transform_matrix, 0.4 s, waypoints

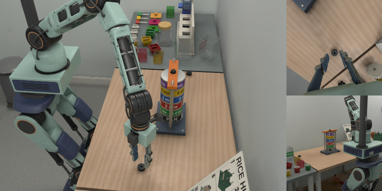R 455 -326 58, -1 0 -100, 87 -49 -1, 44. Base. Camera 568 -1011 934, -11 76 -64, 99 12 -2
matrix: 0.494 0.870 -0.005 0.455 0.870 -0.494 0.004 -0.326 0.001 -0.006 -1.000 0.058; gripper: 0.044
base: 0.000 0.000 0.000

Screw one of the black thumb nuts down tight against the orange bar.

matrix: 0.495 0.869 0.003 0.456 0.869 -0.495 0.003 -0.327 0.004 0.001 -1.000 0.024
